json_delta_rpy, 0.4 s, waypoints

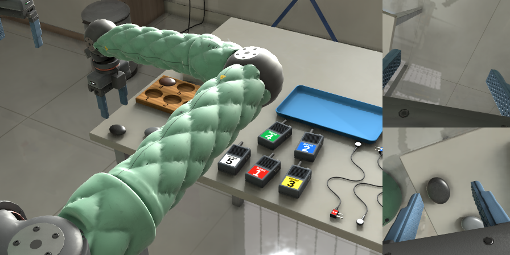R 787 130 67, 1 0 -100, 98 -21 1, 62. L 730 347 263, 0 0 -100, 0 100 0, 110. Camera -339 -717 1015, 70 39 -60, 44 -90 -7

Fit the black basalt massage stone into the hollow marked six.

{"right": {"position": {"x": -17.2, "y": 2.9, "z": -4.6}, "rotation": {"roll": 0.1, "pitch": 0.3, "yaw": -0.4}}, "left": {"position": {"x": 0.3, "y": 0.2, "z": -0.3}, "rotation": {"roll": 0.1, "pitch": 0.0, "yaw": 0.0}}}
